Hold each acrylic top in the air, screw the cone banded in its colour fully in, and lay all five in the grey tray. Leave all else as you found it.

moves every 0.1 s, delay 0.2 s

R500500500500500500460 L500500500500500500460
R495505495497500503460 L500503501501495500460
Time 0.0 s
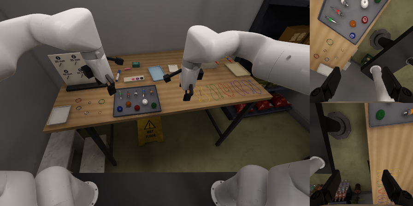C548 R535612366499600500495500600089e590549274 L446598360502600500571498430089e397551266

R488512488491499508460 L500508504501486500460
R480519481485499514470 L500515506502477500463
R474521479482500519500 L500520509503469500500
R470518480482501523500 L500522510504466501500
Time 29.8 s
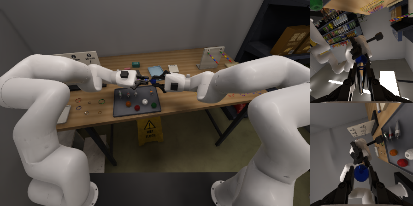C548 R498616393402503518497593464033e566554294 L487616395598497483514455588019e422564315

R500500499434502511500 L500499501567497488500e503500500
R500500499434502511500 L500500500566498488500
R500501500434502511500 L500500501566498488500
R500500499434502511500 L500500501566498489500
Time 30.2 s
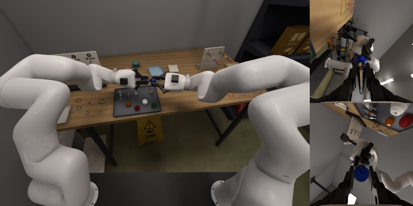C548 R498615393402504517485530406033e566554294 L487616395598497483501402520019e422564315

R501500499434503511500 L501500501566497488500
R500500499434502511500 L500500500566497488500
R499500499434502511500 L499500500565497489500
R500500500434502512500 L499500501566497489500
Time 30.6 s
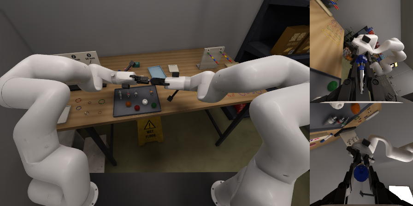C548 R498615393402504517484444419033e567554295 L487616395598497482486423437019e422564315

R500500499434503511500e499500499 L500499501566497489500e503500500
R500500500434502511500 L500500501566497489500
R500500499438502510500 L500500500562497489500
R500501500459501507500 L499500501541498493500
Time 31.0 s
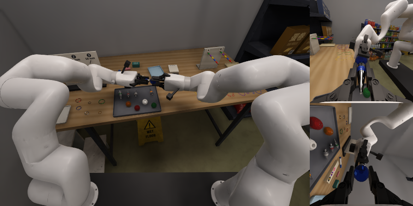C548 R498615393401503517493402481033e568554295 L487616395598497483483490402019e422564315

R500500499481501503500 L500500500519500497500
hold
hold
hold
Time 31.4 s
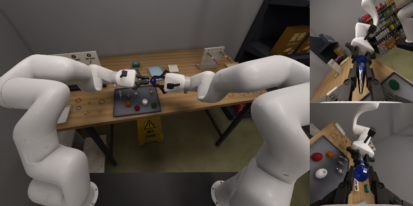C548 R498615393402503517506413549033e568554295 L487616395599497483488557419019e422564315

L500500501500500500511
hold
hold
R501499501
